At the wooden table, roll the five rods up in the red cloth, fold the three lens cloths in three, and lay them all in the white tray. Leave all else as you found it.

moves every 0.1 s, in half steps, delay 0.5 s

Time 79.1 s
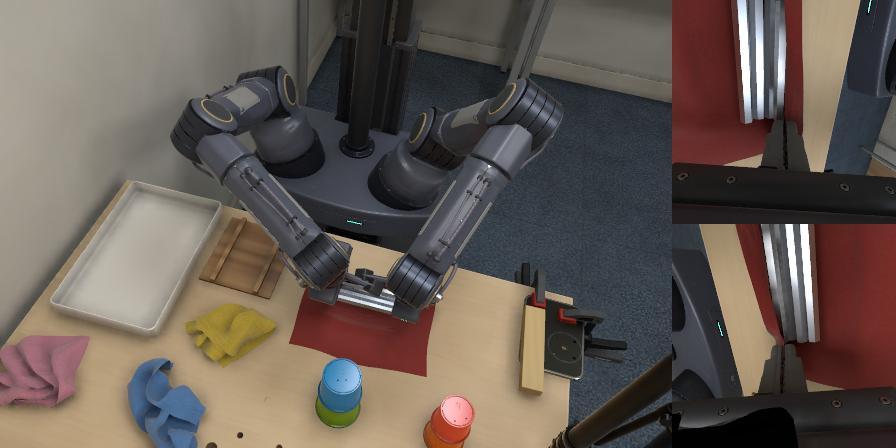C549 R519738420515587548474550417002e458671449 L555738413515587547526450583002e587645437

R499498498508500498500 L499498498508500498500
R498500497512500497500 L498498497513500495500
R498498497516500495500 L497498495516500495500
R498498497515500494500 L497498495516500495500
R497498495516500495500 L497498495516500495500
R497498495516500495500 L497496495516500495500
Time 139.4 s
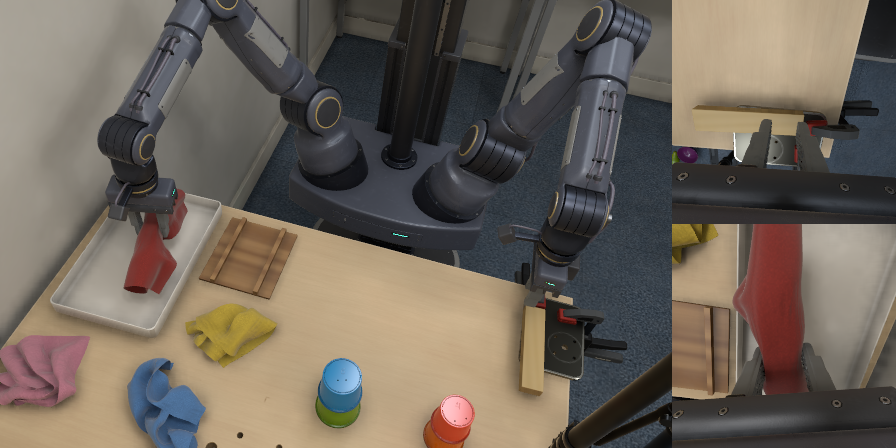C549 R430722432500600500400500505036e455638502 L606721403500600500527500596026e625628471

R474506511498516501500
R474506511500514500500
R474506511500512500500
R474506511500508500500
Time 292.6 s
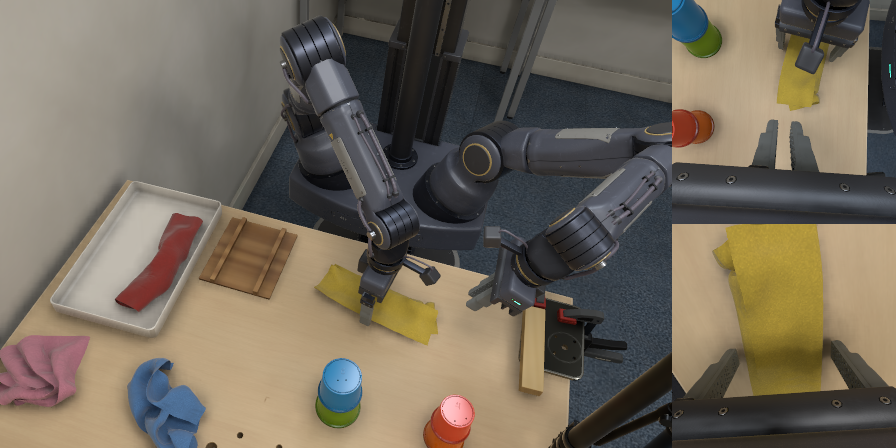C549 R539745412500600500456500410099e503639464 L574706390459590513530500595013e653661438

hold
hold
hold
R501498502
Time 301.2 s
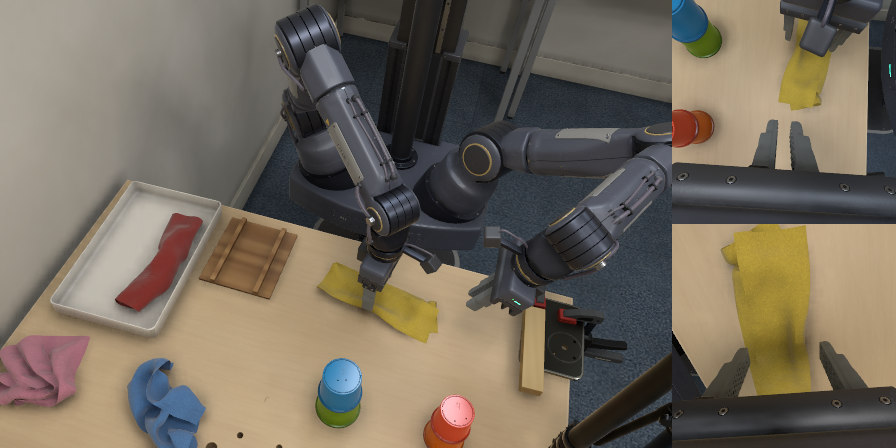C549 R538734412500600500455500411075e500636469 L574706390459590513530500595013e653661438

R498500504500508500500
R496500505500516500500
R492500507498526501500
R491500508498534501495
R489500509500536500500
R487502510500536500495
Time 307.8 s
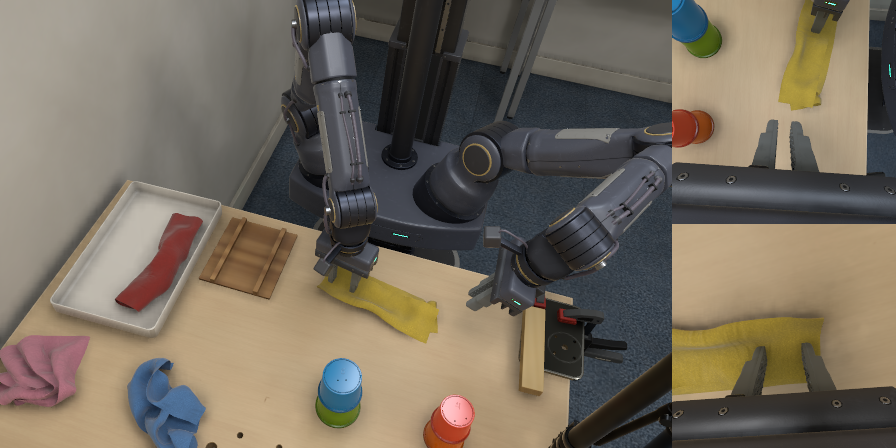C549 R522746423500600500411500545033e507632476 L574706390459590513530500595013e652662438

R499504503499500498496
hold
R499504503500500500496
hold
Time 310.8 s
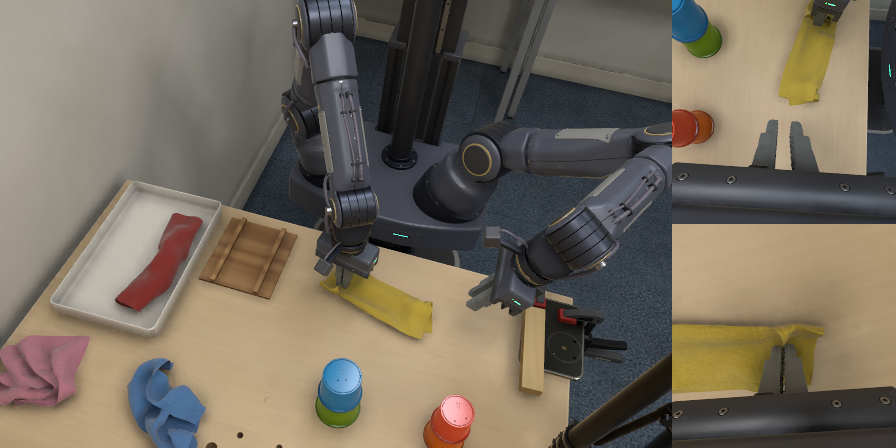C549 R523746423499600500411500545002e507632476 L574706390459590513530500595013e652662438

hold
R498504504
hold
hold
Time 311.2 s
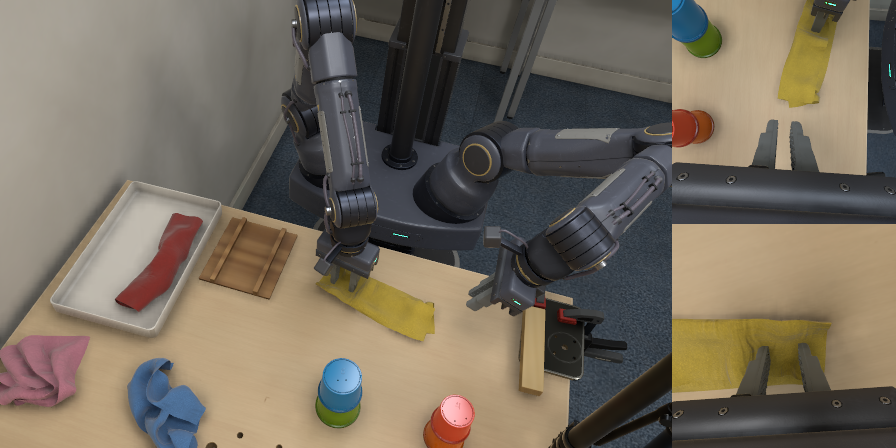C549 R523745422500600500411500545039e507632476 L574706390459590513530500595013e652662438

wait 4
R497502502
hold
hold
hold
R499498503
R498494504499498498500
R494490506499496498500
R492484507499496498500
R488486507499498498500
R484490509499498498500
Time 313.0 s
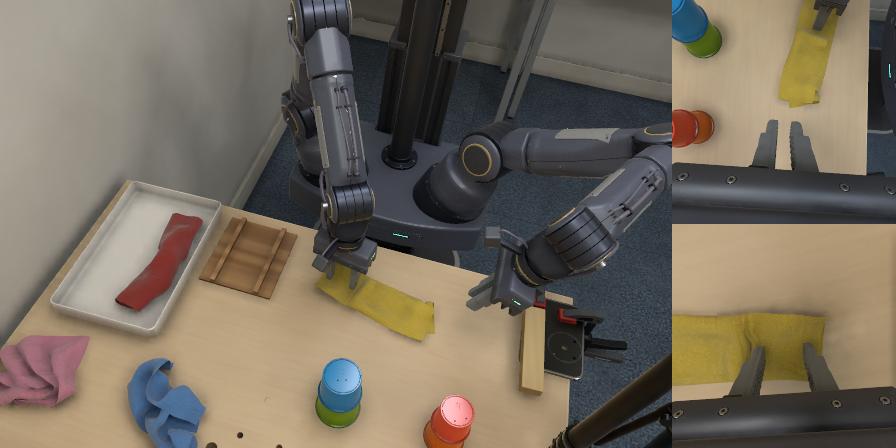C549 R521743423501600499410501543040e505631479 L574706390459590513530500595013e652662438

R495498503
hold
hold
hold
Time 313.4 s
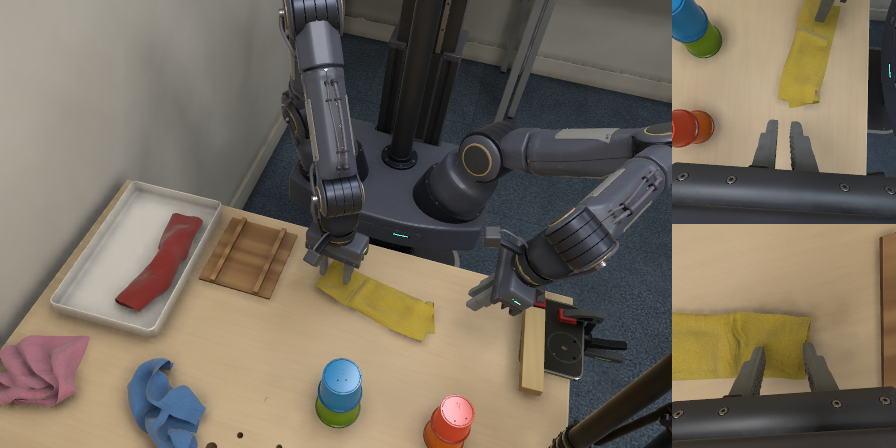C549 R518742425503600498409503542040e501630481 L574706390459590513530500595013e652662438

R499500503
R497504502500502500500
R493506504502506499500
R491508505502506499500
R491508505500506500500
R493508504500506500500
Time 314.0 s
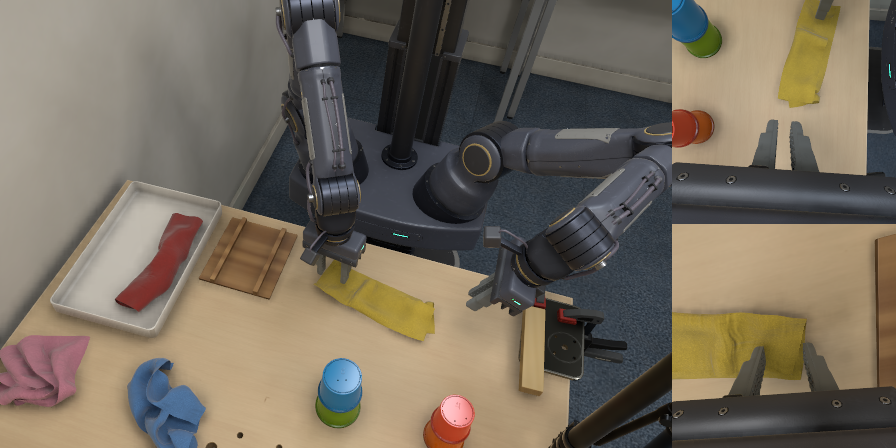C549 R517742425503600498409503541040e501629481 L574706390459590513530500595013e652662438

R495506503
R497504502500504500500
hold
R499500503
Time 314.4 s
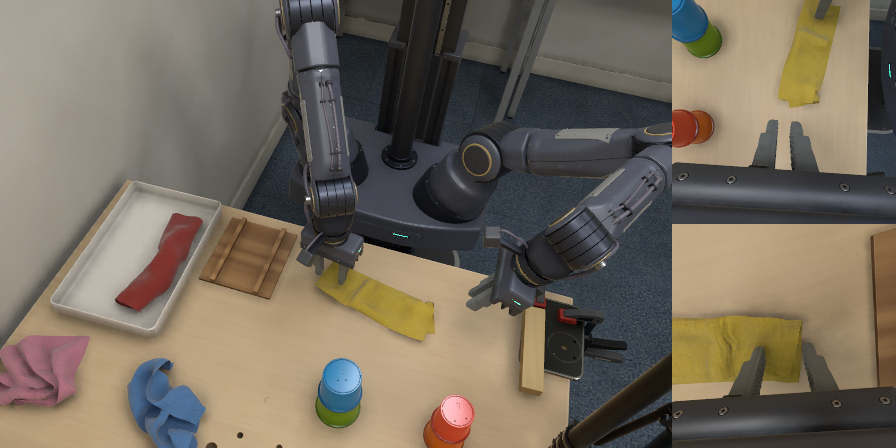C549 R516744426503600499411503545040e501630480 L574706390459590513530500595013e652662438

hold
hold
hold
R498502501
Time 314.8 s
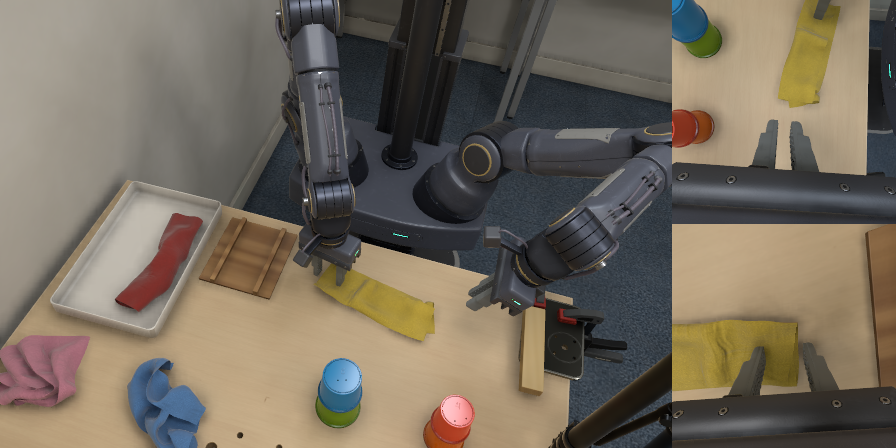C549 R515745426503600499412503547040e501630480 L574706390459590513530500595013e652662438

hold
R501504502
R501504502
R499506503
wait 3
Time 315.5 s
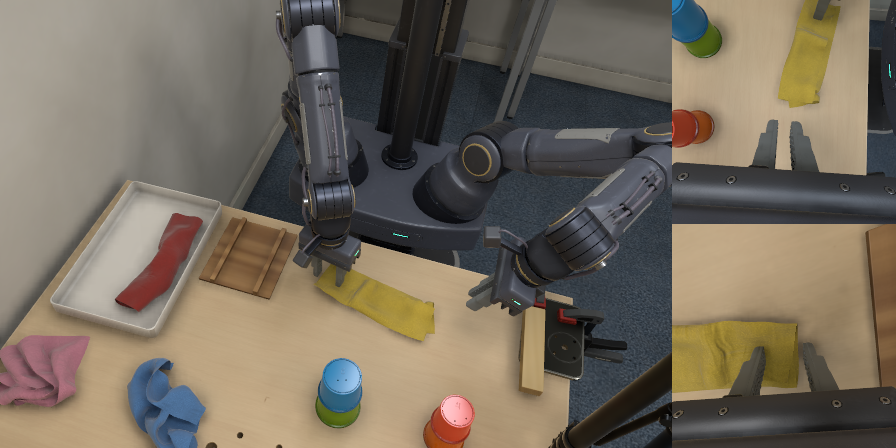C549 R515746426503600499412503547040e501630479 L574706390459590513530500595013e652662438

hold
R501504502500500500494
R503504501
R504504500
R506504499499500498500
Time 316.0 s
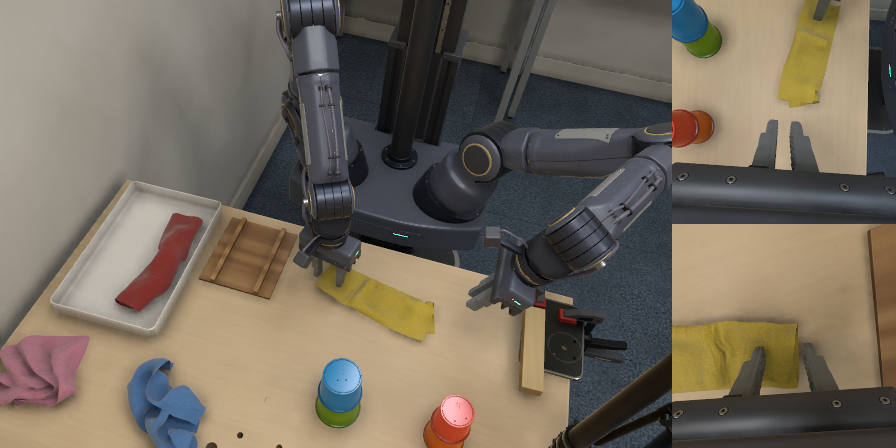C549 R515746426503600498412504547040e501630479 L574706390459590513530500595013e652662438

R504504500499500498494
R504502500
R504504500500500500494
R506504499
R504504500499500498496
hold
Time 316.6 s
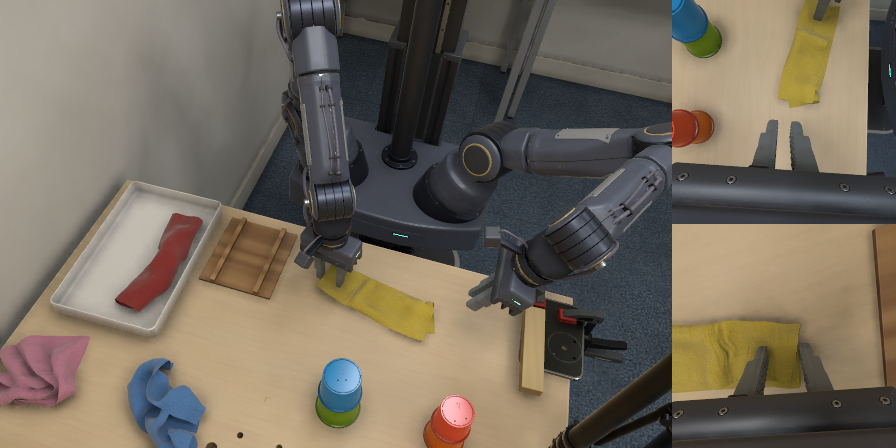C549 R516746425504600498412505547028e501630479 L574706390459590513530500595013e652662438

hold
R499504503500502500494
R501504502
R501504502500500500495
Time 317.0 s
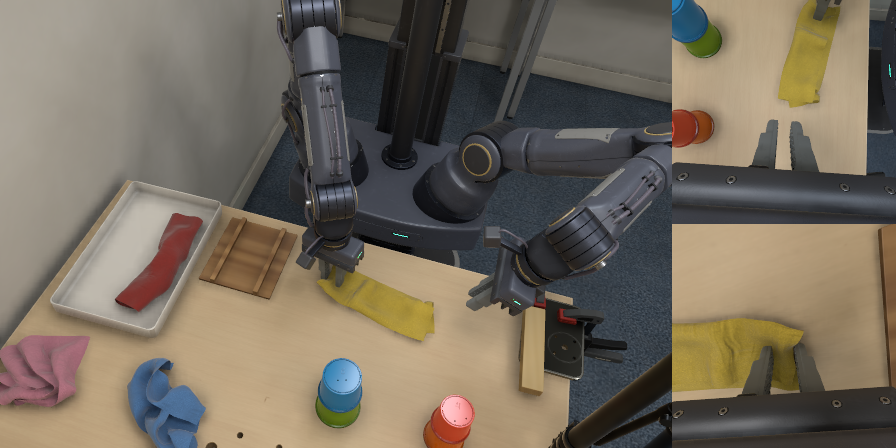C549 R517746425505600497412505547020e501631479 L574706390459590513530500595013e652662438

R503504501
R501504502499500498497
R503502501
R503504501499500498497
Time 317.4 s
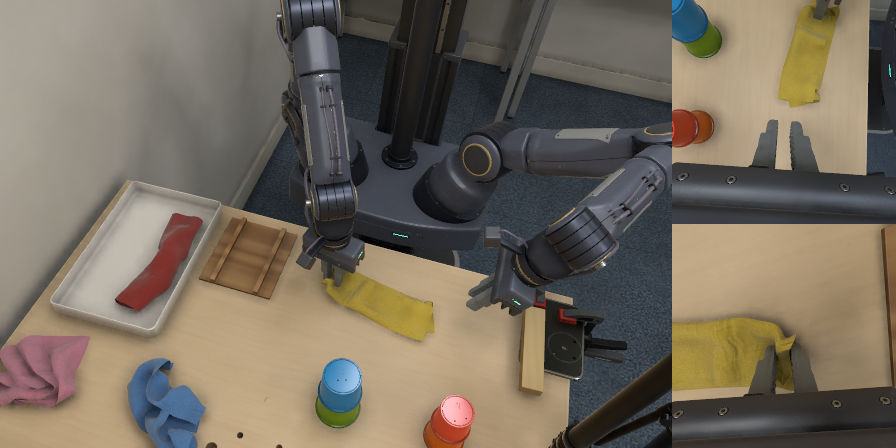C549 R518746424505600497412506548014e501631479 L574706390459590513530500595013e652662438

R503504501
R503504501
R503504501499500498500
R503502501499500498497
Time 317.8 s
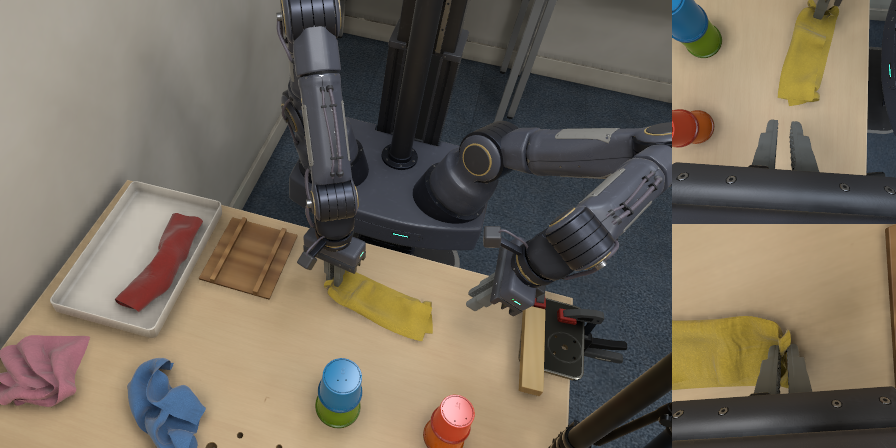C549 R518746424506600496412507548003e501631479 L574706390459590513530500595013e652662438

hold
hold
R501496502500500500504
R504492500500502500500
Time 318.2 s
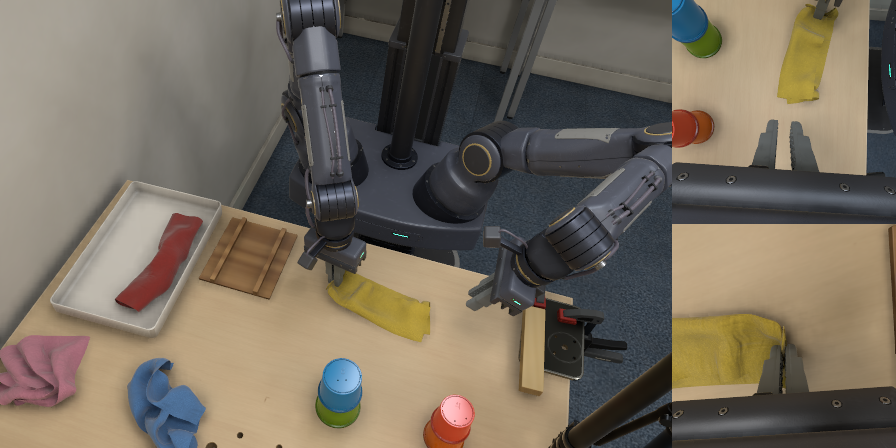C549 R519746424507600496412508547003e501631479 L574706390459590513530500595013e652662438

R507484496500504500500
R509476495
R510464494501504502500
R513456495501504502500
R516448491501504502500
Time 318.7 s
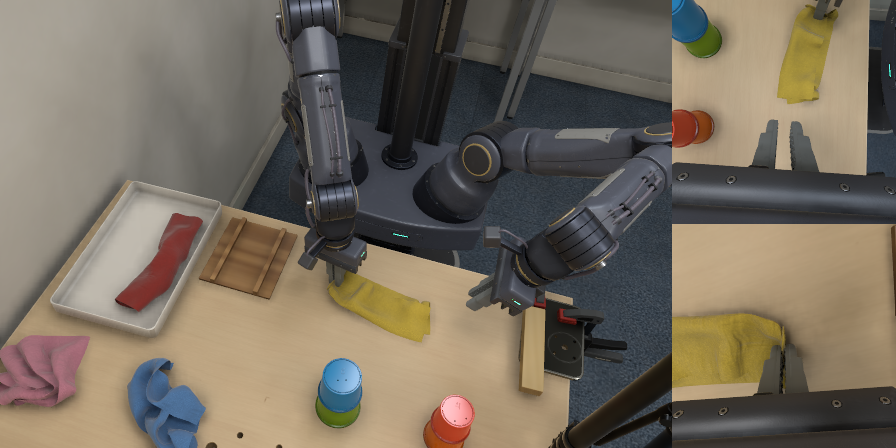C549 R519745424507600496412508548003e501630479 L574706390459590513530500595013e652662438

R519442489501504502500
R521438488501504502500
R521440488501504502500
R519440489501504502500
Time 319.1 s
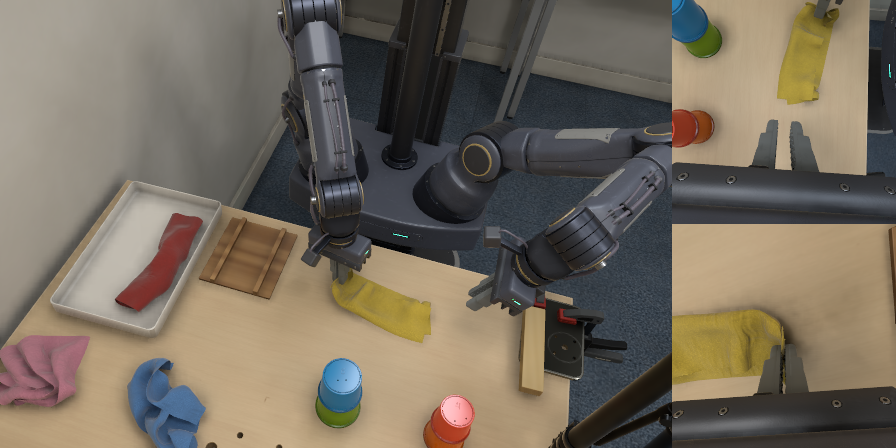C549 R521740422506600496414507550003e502629482 L574706390459590513530500595013e652662438

R521438488500506500500
R521436488500506500500
R521438488501504502500
R519438489503504501500
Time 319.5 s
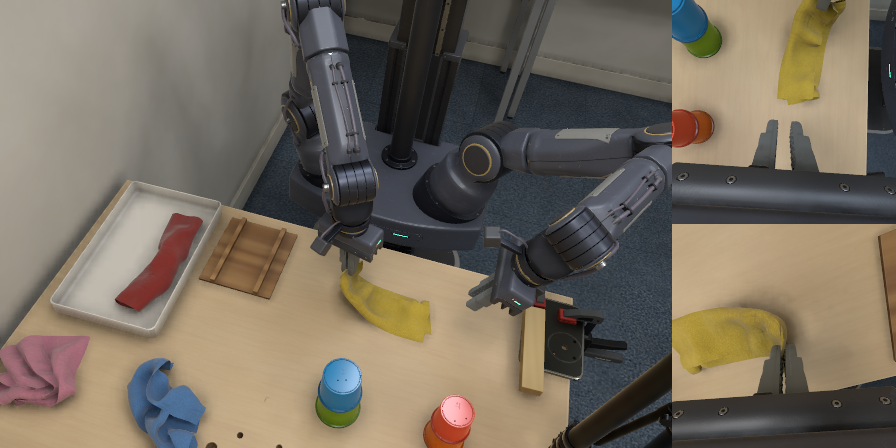C549 R526726419505600497415505553003e503628486 L574706390459590513530500595013e652662438

R516438491503504501500
R511434491501504502500
R507434491501504502500
R501434490501504502500
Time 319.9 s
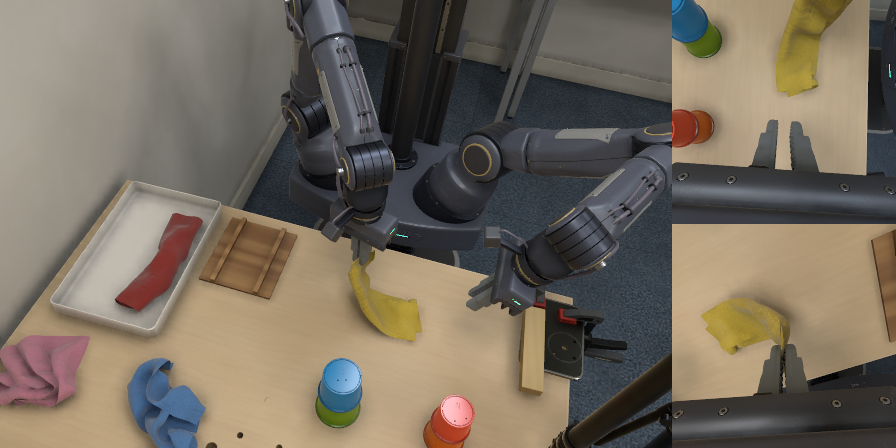C549 R530715417504600497417505556003e504627488 L574706390459590513530500595013e652662438

R498434492501504502500
R494438494501504502500
R493442495501504502500
R491452496501504502500
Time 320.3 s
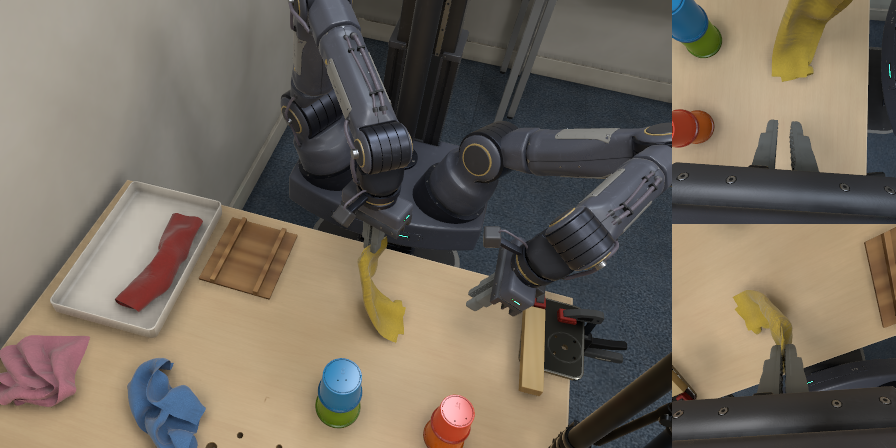C549 R533700414503600499419503558003e505627488 L574706390459590513530500595013e652662438

R492458498501506502500
R492466498
R495474499500504500500
R496480500
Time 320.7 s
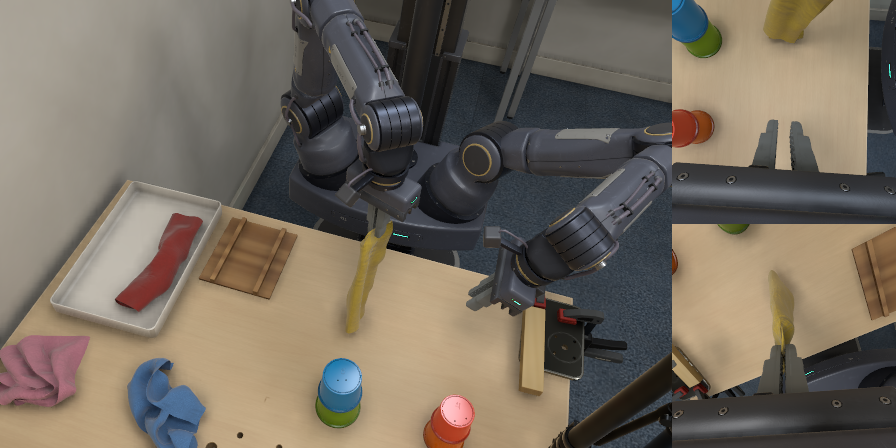C549 R533687412502600499421502561003e506627487 L574706390459590513530500595013e652662438

R497486502
R497492502501500502500
hold
hold
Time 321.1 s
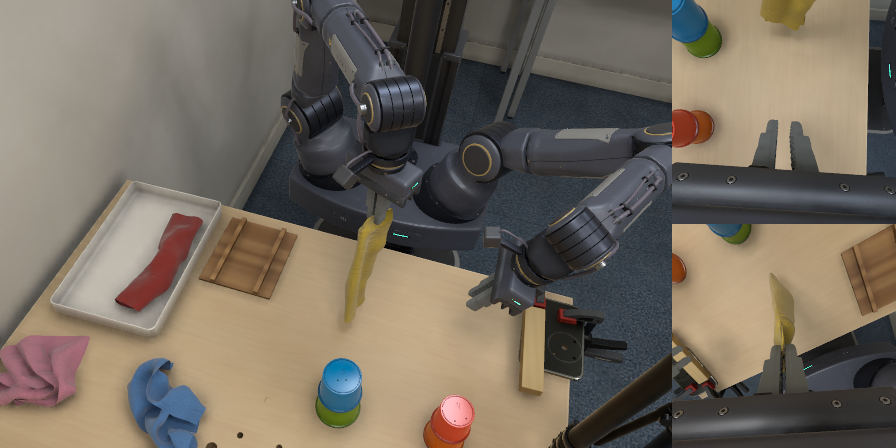C549 R531680411501600500423501563003e507628486 L574706390459590513530500595013e652662438

hold
hold
hold
R498498504
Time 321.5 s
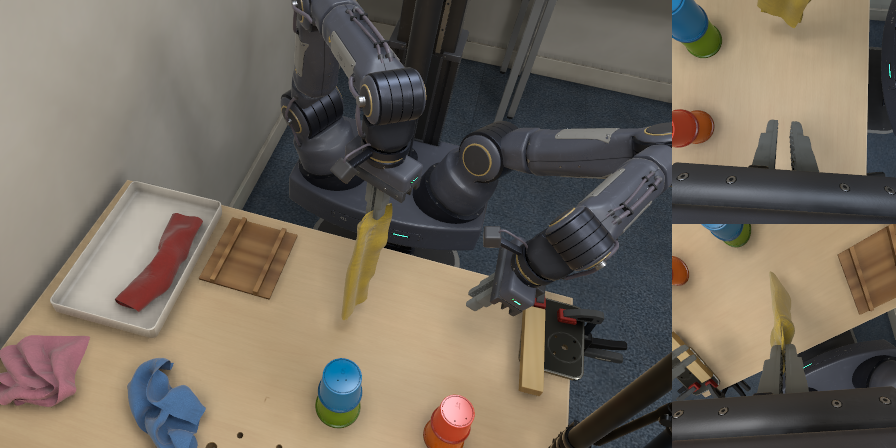C549 R531678411500600500423500564003e507628485 L574706390459590513530500595013e652662438

hold
hold
hold
R499500503
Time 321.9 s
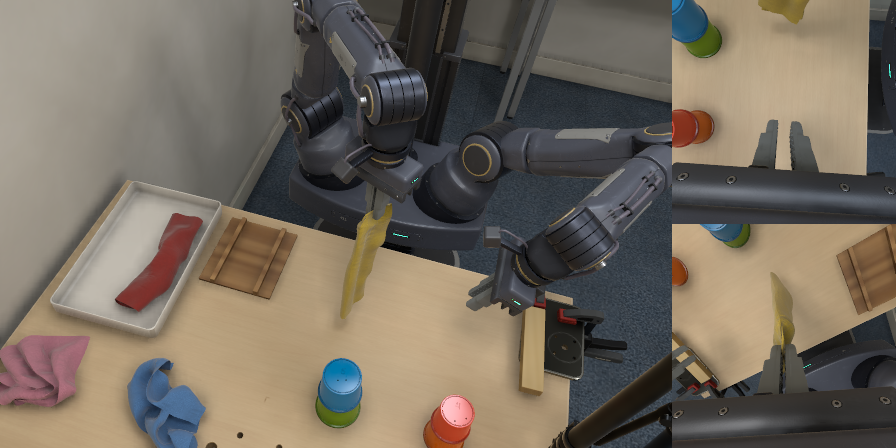C549 R531678411500600500423500564003e507628485 L574706390459590513530500595013e652662438

hold
hold
hold
hold
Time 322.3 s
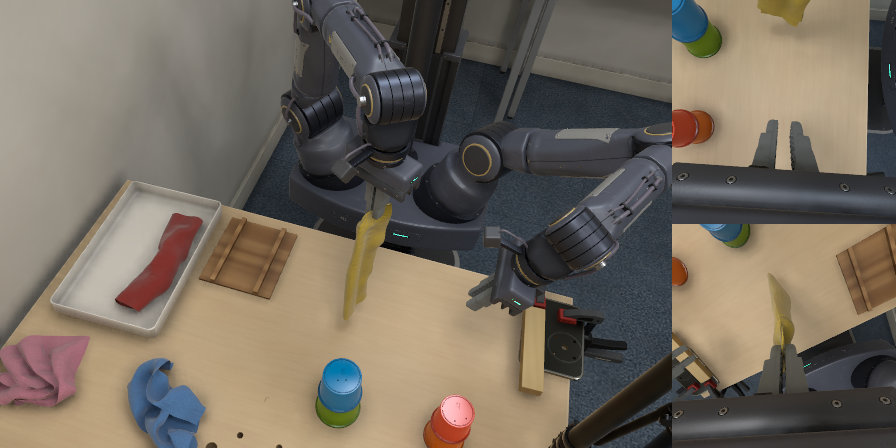C549 R531678411500600500423500564003e507628485 L574706390459590513530500595013e652662438

hold
hold
hold
hold
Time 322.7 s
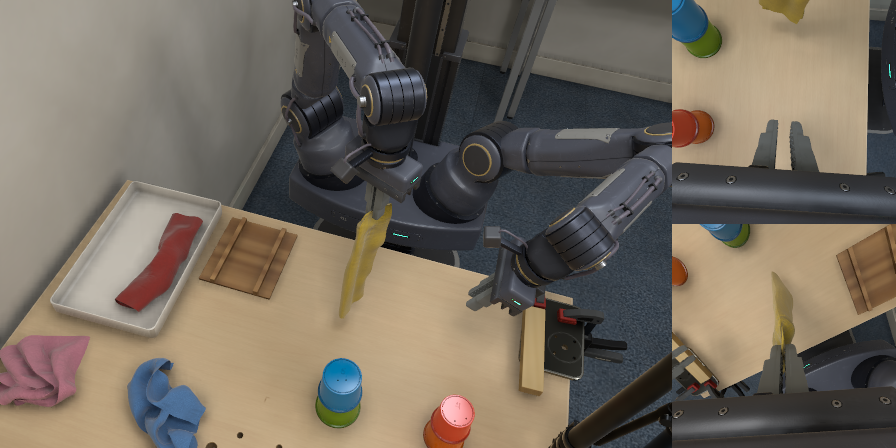C549 R531678411500600500423500564003e507628485 L574706390459590513530500595013e652662438

hold
hold
hold
hold
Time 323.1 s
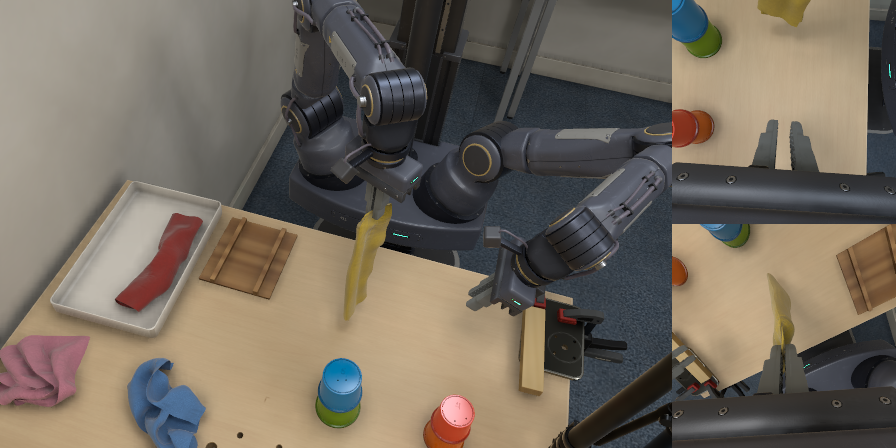C549 R531678411500600500423500564003e507628486 L574706390459590513530500595013e652662438

R492498502499502498500
R488498503499504498500
R480498502497508499500
R475498501496512498500
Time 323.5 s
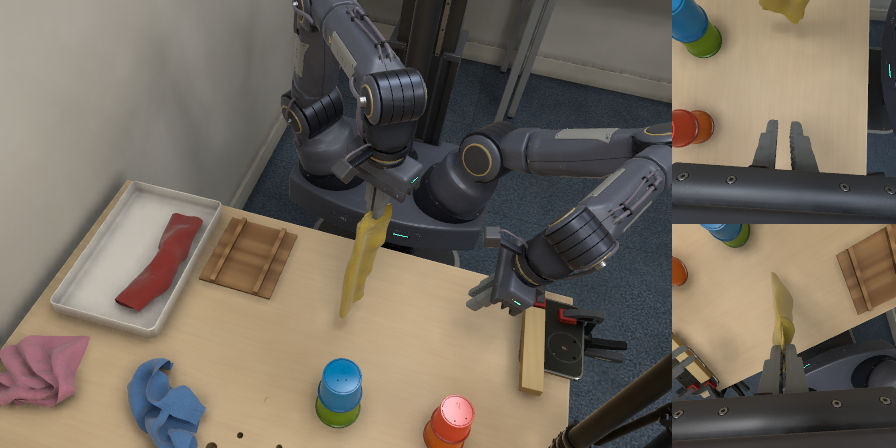C549 R531678411500600500423500564003e507628486 L574706390459590513530500595013e652662438

R466498501496514498500
R459498501495516496500
R452498501495518496500
R445496502495518496500
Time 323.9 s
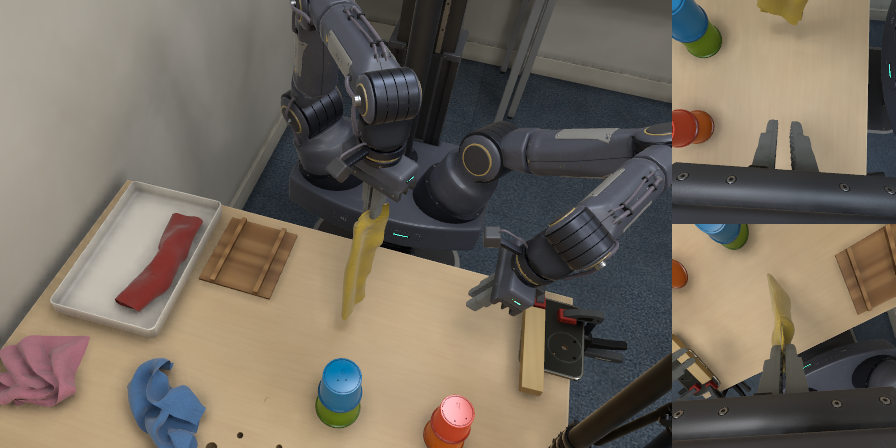C549 R529678411501600499425501566003e506627486 L574706390459590513530500595013e652662438

R436496501495518496500
R430496499495518496500
R421498500496518498500
R417496500496518498500
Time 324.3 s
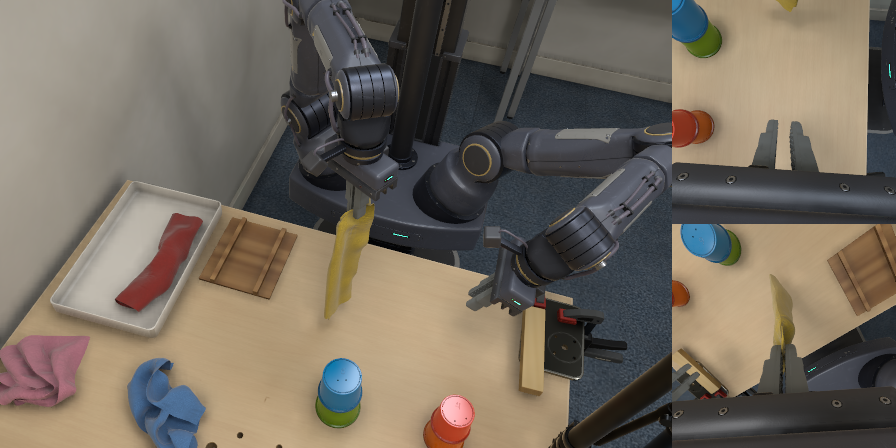C549 R521678411503600496433505574003e501626489 L574706390459590513530500595013e652662438

R408496498495520496500
R407498499495520496500
R404498498495518496500
R407498499496518498500e483502498
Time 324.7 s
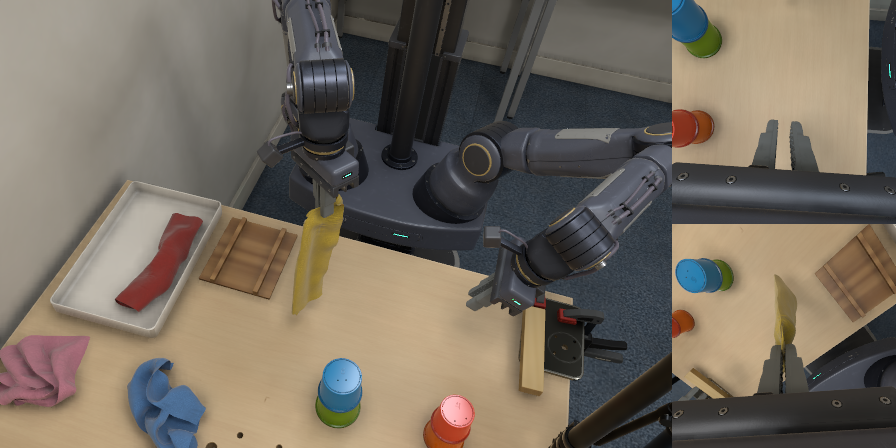C549 R507677410505600493443509582003e496626492 L574706390459590513530500595013e652662438

R407498499496518498500e485504495
R405500500494518497500e483506491
R407502499494518497500e480508489
R405500500495520496500 L499498503
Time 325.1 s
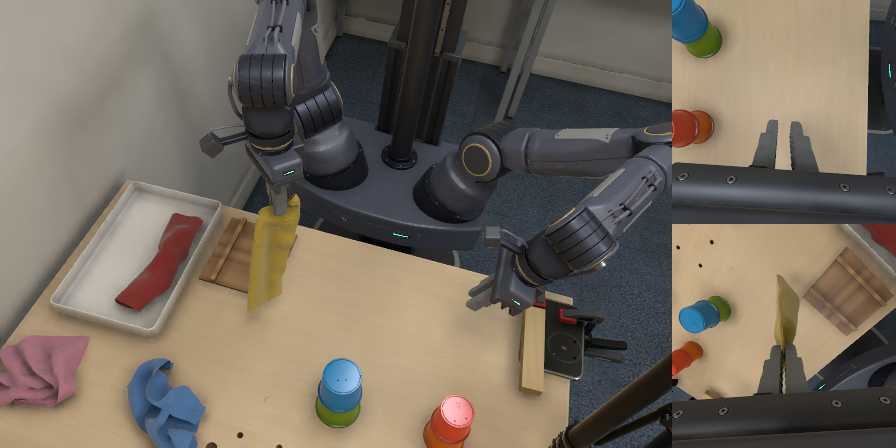C549 R485677409508599488457514589003e489626494 L574706390459590513530500595013e653662438

R407502499495518496500
R407504499496518498500
R407504499496518498500
R409504500494518497500
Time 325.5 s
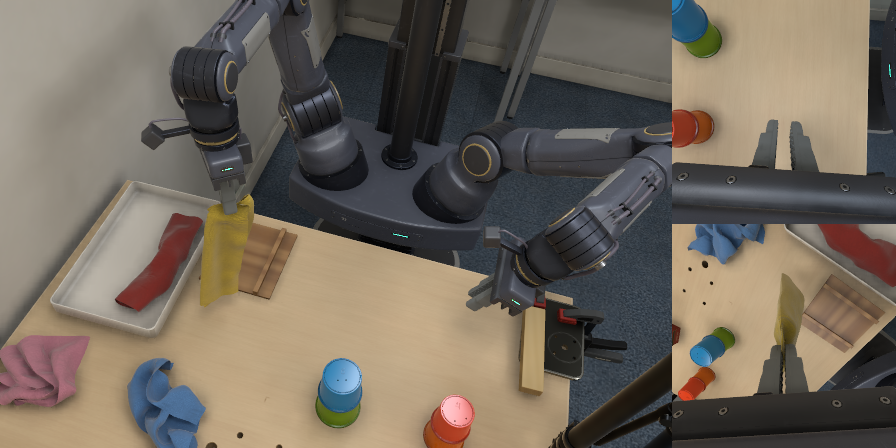C549 R468677409508598484467517593003e486627493 L574706390459590513530500595013e653662438

R415504501494518497500
R422502502496518498500
R454502501497512499500
R484500500
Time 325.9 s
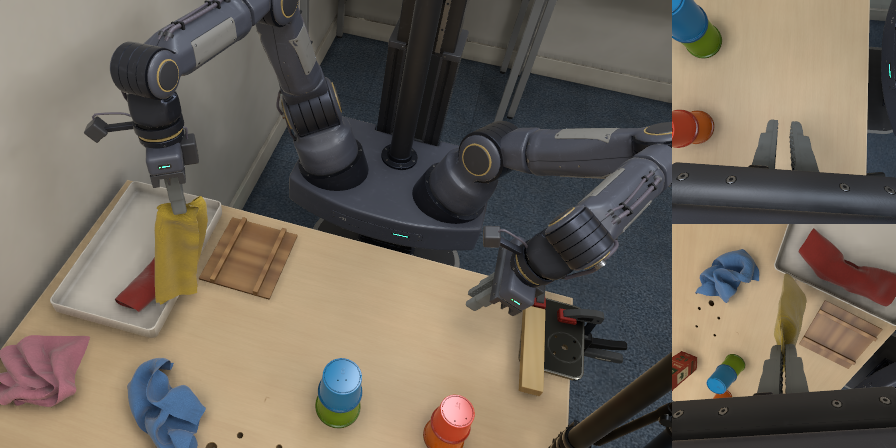C549 R449678408508598481480520596003e481630488 L574706390459590513530500595013e653662438

R499498503
R501498502500500500500
hold
hold
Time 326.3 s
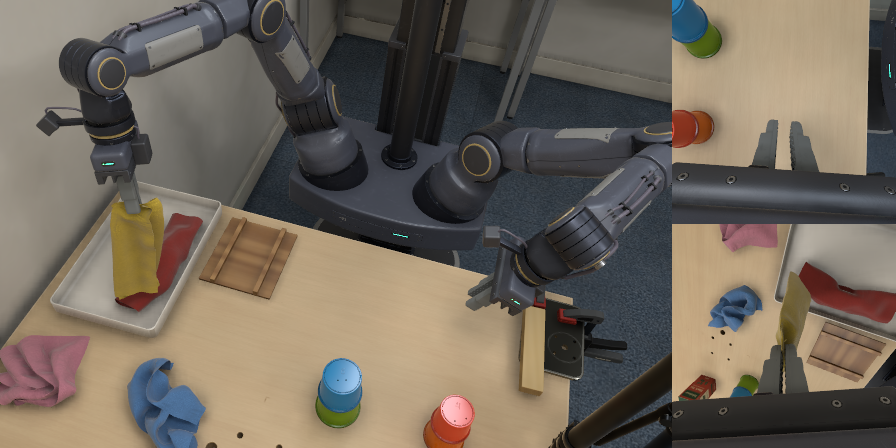C549 R433679408508597477492523597003e476633483 L574706390459590513530500595013e653662438

R472500500498508497500
R446500499497514495500
R434502499497518495500
R440502500495518496500
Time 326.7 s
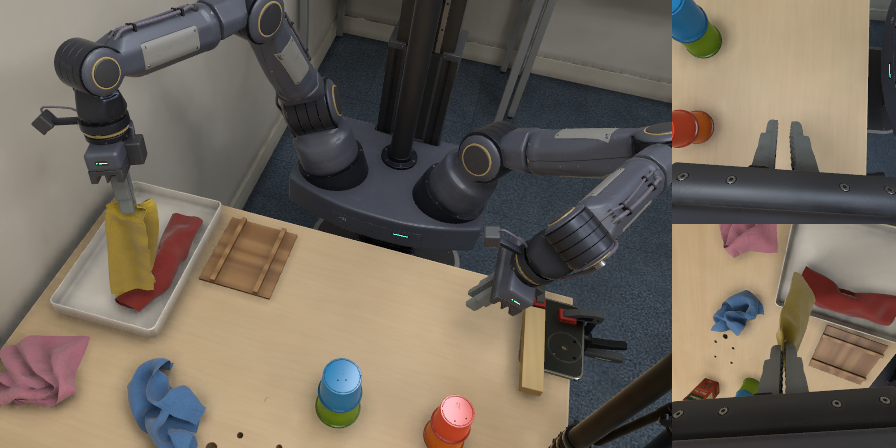C549 R433679408508597477492524597003e476633483 L574706390459590513530500595013e653662438

R446502499496518498500
R452502501496518498500
R456502500495518496500
R459502501494520497500
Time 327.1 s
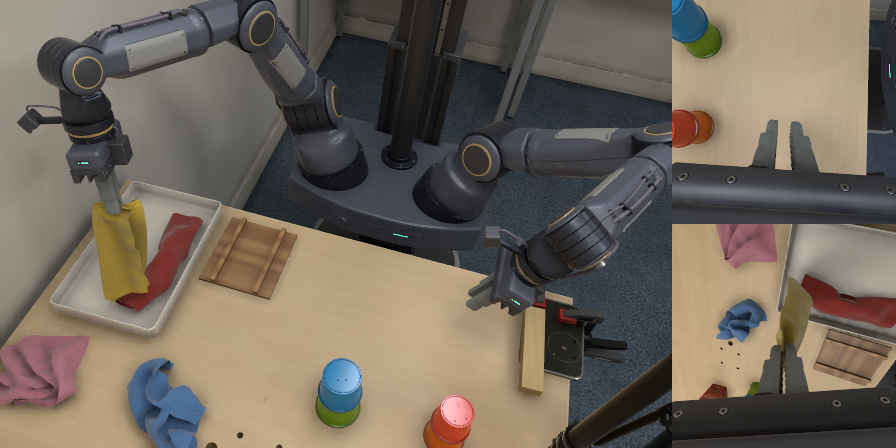C549 R423679407509596474502525597003e471637479 L574706390459590513530500595013e653662438

R463500501495518499500
R469500502496516498500
R475500501496512498500
R480500502496510498500
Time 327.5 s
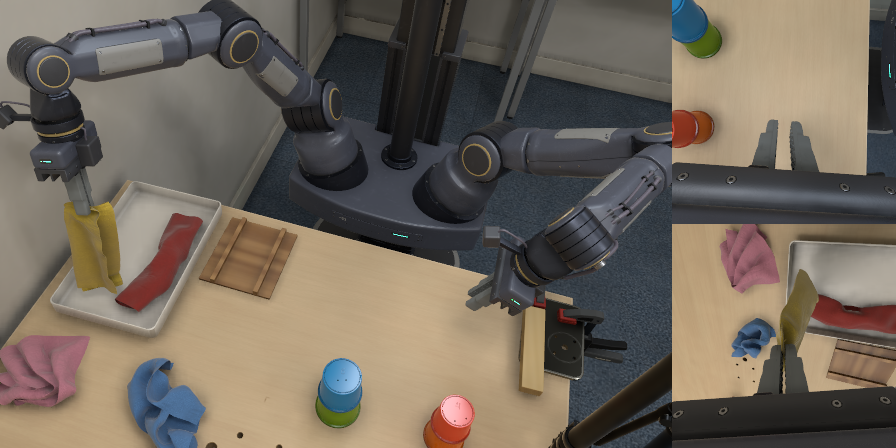C549 R414680407508595471514528595003e465642476 L574706390459590513530500595013e653662438

R485498502497508499500
R489500502499506498500
hold
hold
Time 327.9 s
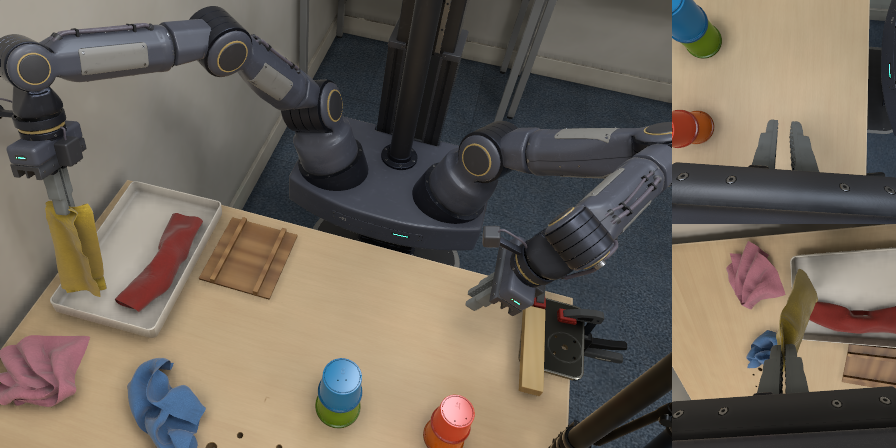C549 R407680407506594468525530592003e462645475 L574706390459590513530500595013e653662438

hold
hold
hold
hold
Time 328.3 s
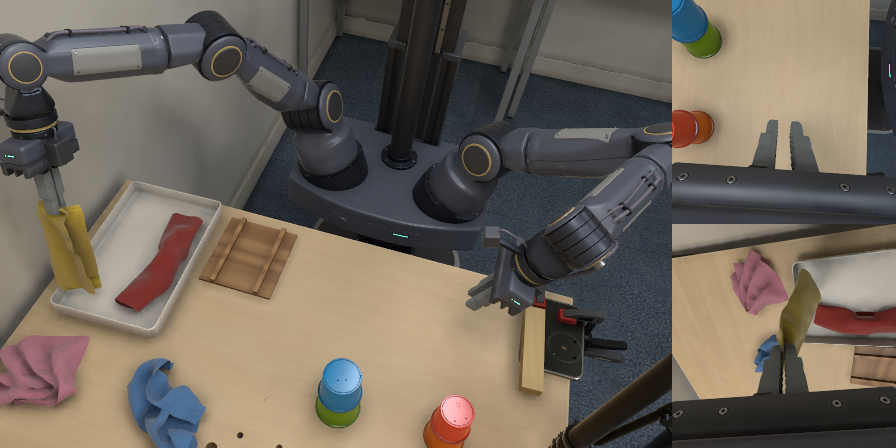C549 R405680407506594466530531590003e460646474 L574706390459590513530500595013e653662438

R503498501
hold
hold
hold
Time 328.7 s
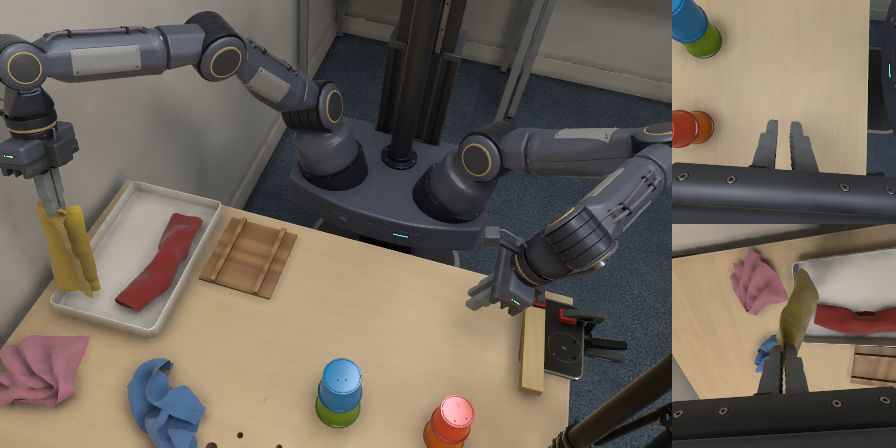C549 R405680407506594466530531590003e460646474 L574706390459590513530500595013e653662438

hold
hold
hold
hold
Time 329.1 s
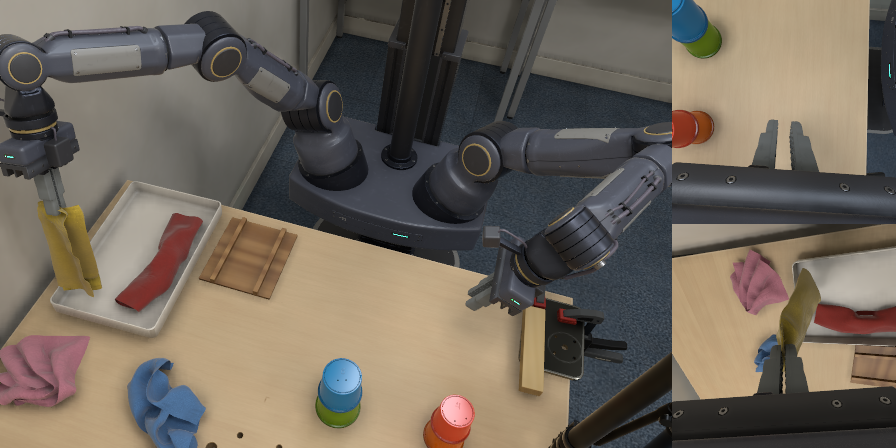C549 R405680407506594466530531590003e460646474 L574706390459590513530500595013e653662438

hold
hold
hold
hold
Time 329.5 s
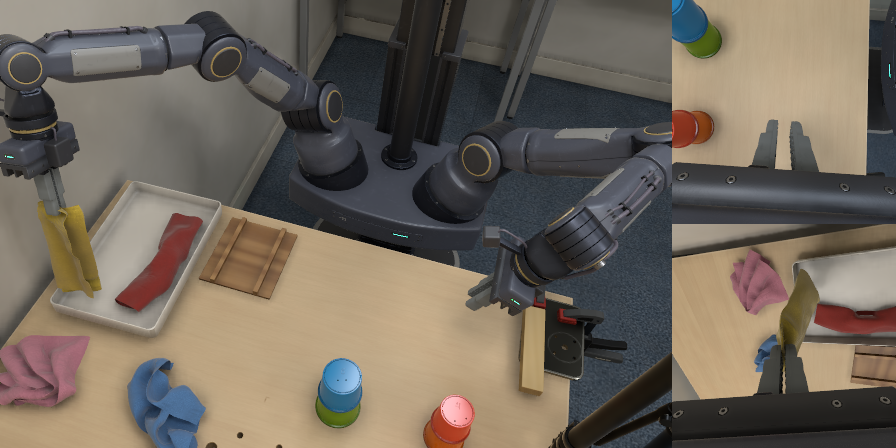C549 R405680407506594466530531590003e460646474 L574706390459590513530500595013e653662438

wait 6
R501502502
R503506501
R503512498
R505516497
R505524497
R507530500
R507534512
R507536524499500503500
R508536533499498503500
